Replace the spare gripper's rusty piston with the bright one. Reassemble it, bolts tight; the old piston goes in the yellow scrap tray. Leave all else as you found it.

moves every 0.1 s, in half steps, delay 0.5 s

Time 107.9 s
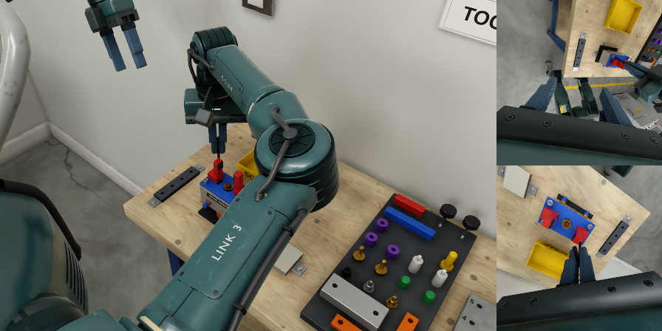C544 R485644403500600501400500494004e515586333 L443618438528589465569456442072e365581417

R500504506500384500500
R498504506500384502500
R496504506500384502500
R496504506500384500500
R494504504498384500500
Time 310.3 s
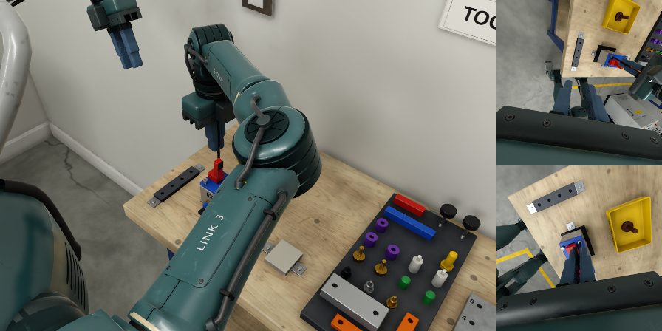C544 R484645406501600498577500564004e509584336 L444617437528590466569457442025e366585418

R500500494500386500500
R502500494500386500500
R502502494500386500500
R502502494500386500500
R504500496500386500500
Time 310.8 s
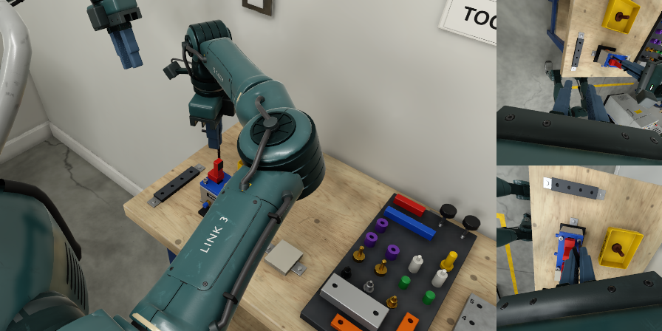C544 R484643406502600499528500596004e510584335 L444617437528590466569456442025e366585418

R506500496500386500500
R506500498500386502500
R506500500500386500500
R506500502500386500500
R504500502500386500500
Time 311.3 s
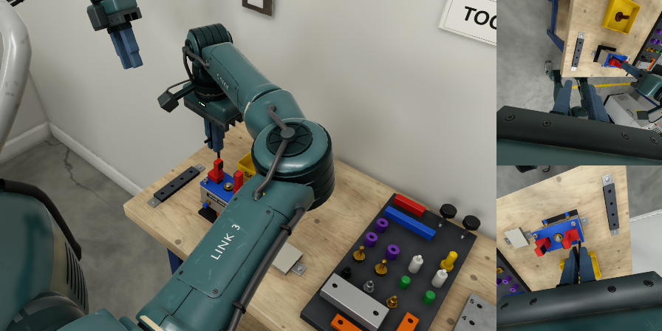C544 R484643404501600502421500561004e514586334 L444617437528590466569456442025e366585418

R506502502500386500500
R506500504500386500500
R502500506500386500500
R500500506500386500500
R500500506500386500500
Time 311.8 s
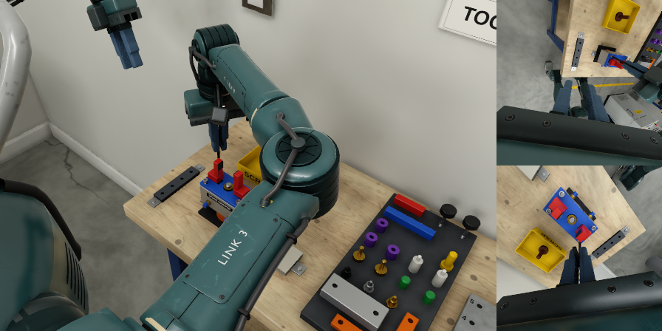C544 R486643404499600502405500468004e515589333 L444617437528590466569456442025e366585418

R500500506500384500500
R498500506500384500500
R498500504500386500500
R496500504500386500500
R496502504500394500500
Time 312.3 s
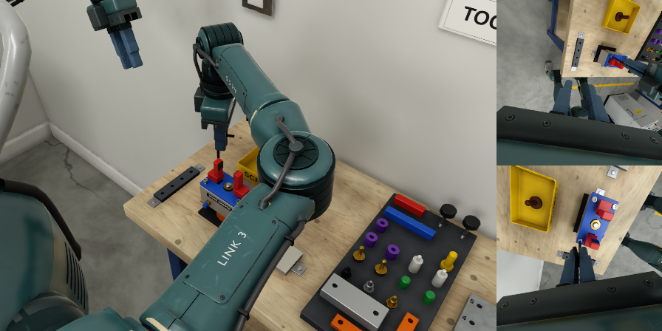C544 R487643405498600500495500400004e514591334 L444617437528590466569456442025e366585418

R496508502500434500500
R500512500
R500508500
R500504500500500500500
hold
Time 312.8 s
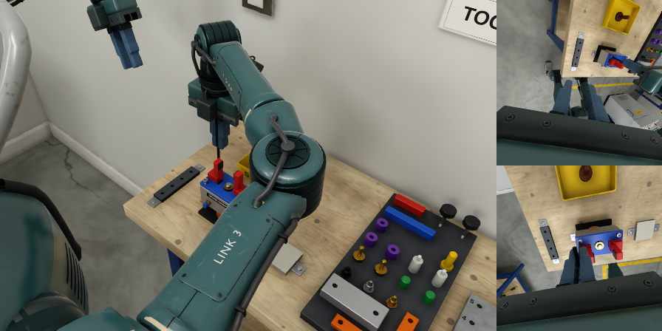C544 R486643407499600499586500450004e512592336 L444617437528590466569457442025e366585418

hold
R502502500500546500500
R504502498500594500500
R504502496500610500500
R504502496500610500500
R502502496500610500500
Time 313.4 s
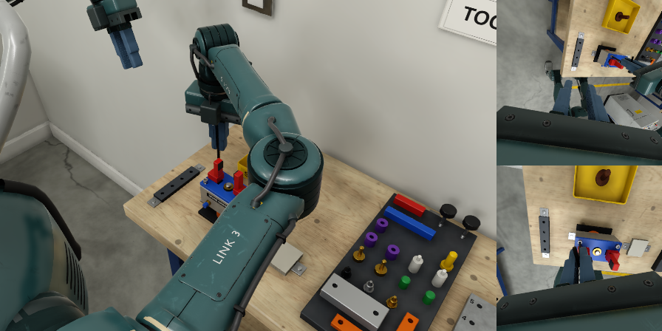C544 R486645407500600499594500467004e512593336 L444617437528590466569456442025e366585418

R500502494500610500500e508488494
R498502494500610500500
R498502494500610500500
R496502496500608500500
R496502496500610500500
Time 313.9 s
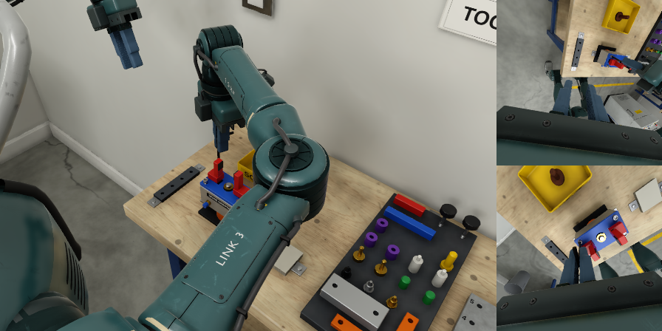C544 R487645406499600499545500411004e513593335 L444617437528590466569457442025e366585418

R494502498500610500500
R494502500500610500500
R494502500500610500500
R494502502502610500500
R494502504502610500500
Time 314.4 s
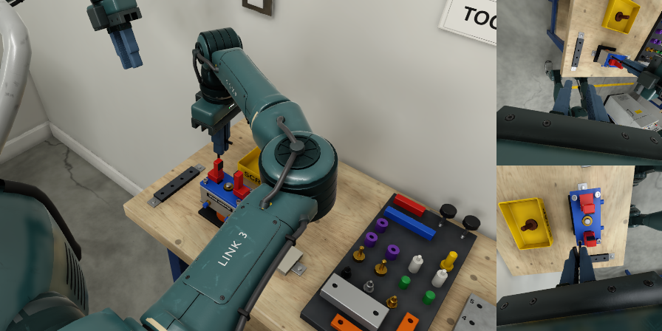C544 R487645404499600501445500416004e515591333 L444617437528590466569457442025e366585418

R494502504502610500500
R494502506500610498500
R496502508500610498500
R498502508502610500500
R498502508502610500500
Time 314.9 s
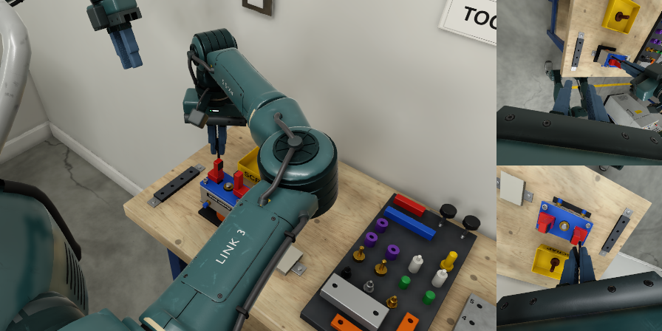C544 R485645404500600501401500517004e515589333 L444617437528590466569457442025e366585418

R500502508502610498500
R500502508500610498500
R502500508500610500500
R504500508500604500500
R502500504500566500500
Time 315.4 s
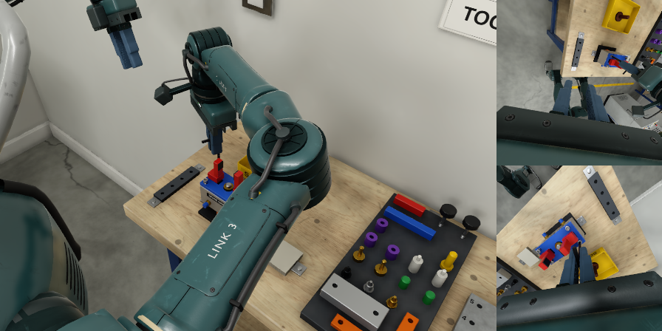C544 R484645405501600500456500590004e513587334 L444617437528590466569457442025e366585418

R500500502500526500500
hold
R500500502
R500500502500502500500
R500500500500486500500
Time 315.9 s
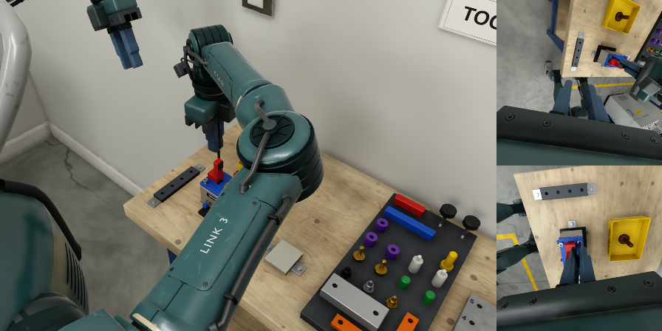C544 R484645406501600499557500582004e510585336 L444617437528590466569457442025e366585418

R500500500500472500500
R500492500500478500500
R500482500502484500500
R500480498502452500500
R498486494500412500500
R496488494500394500500
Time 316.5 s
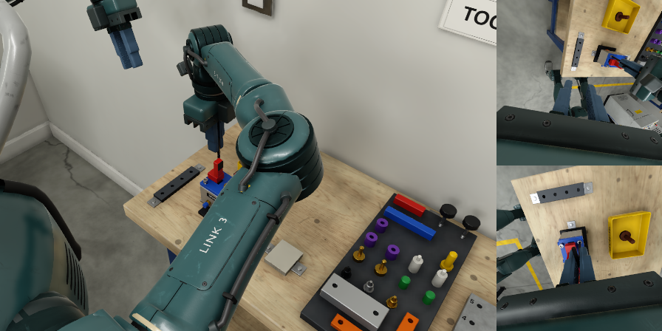C544 R484645406501600499559500581004e510585336 L444617437528590466569457442025e366585418

R496486496500392500500
R496486496500390500500
R494488494500390500500
R492492494500390500500
R492498494500392500500
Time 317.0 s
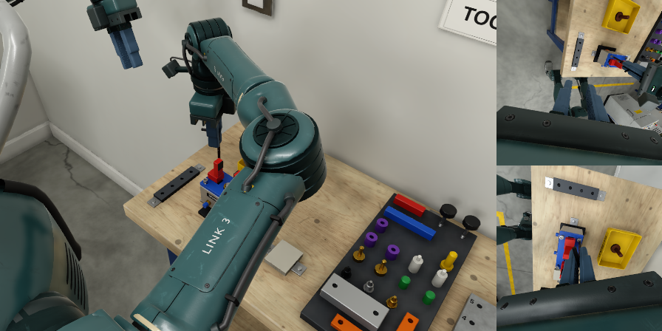C544 R484641406501600500515500599004e511584335 L444617437528590466569456442025e366585418

R492502494500392500500
R494502492500390500500
R494500492500390500500
R494500492500390500500
R496500492500390500500
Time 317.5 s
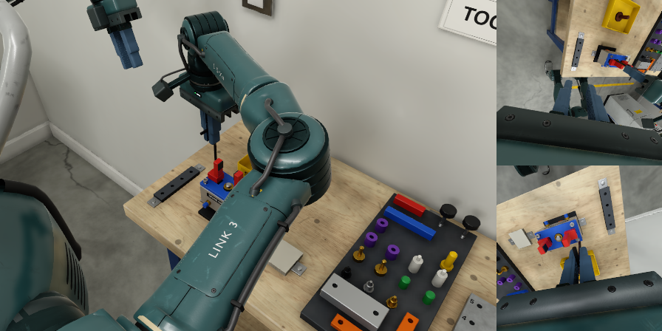C544 R483638404501600501429500571004e513585334 L444617437528590466569456442025e366585418

R498500492500392502500
R498500492498392502500
R498500490500390500500
R498500492500390500500
R500502492500392500500
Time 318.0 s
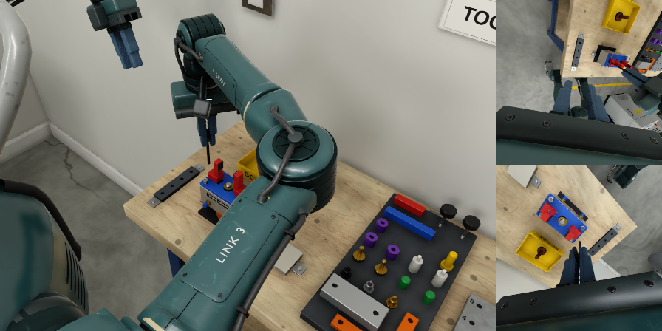C544 R481638402500600502407500464004e515587333 L444617437528590466569456442025e366585418

R500502494500392500500
R500502496500390500500
R498502498500390500500
R498502500498390500500
R496502502498390500500
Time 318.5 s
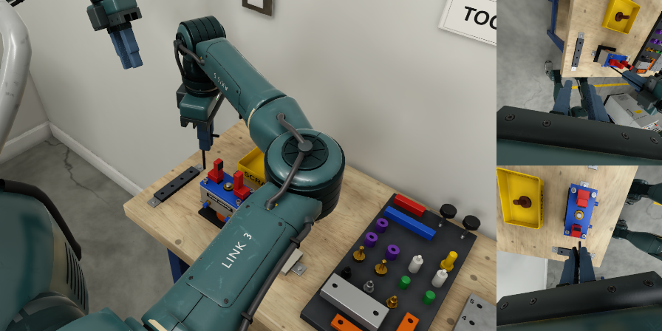C544 R480638400498600500485500401004e516589332 L444617437528590466569456442025e366585418

R496502502500398502500
R498500500500438500500
R500500500500480500500
hold
R500500500500500500500
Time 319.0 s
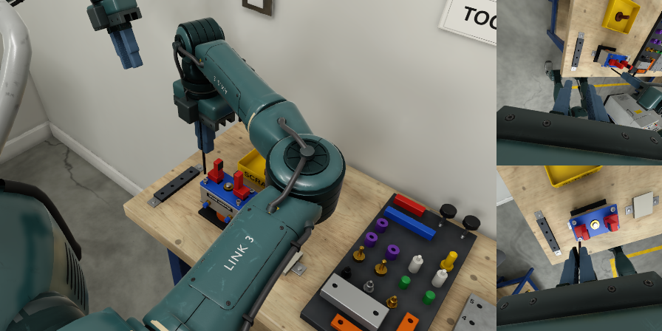C544 R480639399499600499578500437004e516591333 L444617437528590466569457442025e366585418

R500502500500492500500
R498512502500450500500
R494524502500414500500
R494524500500438500500
R498518500500478500500
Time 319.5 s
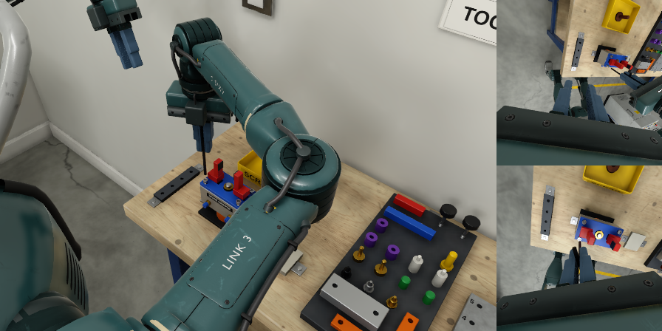C544 R479639399500600498598500481004e515592333 L444617437528590466569457442025e366585418

R500510500
hold
hold
R504502500500550500500
R506502500500600500500
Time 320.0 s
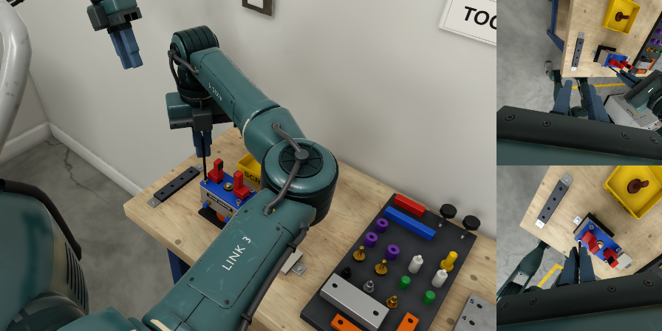C544 R479642399501600498598500521004e515594334 L444617437528590466569456442025e366585418

R506502498500616500500
R506502498500616498500
R504502496500616498500e506490494
R504502496500616500500
R502502494500616500500
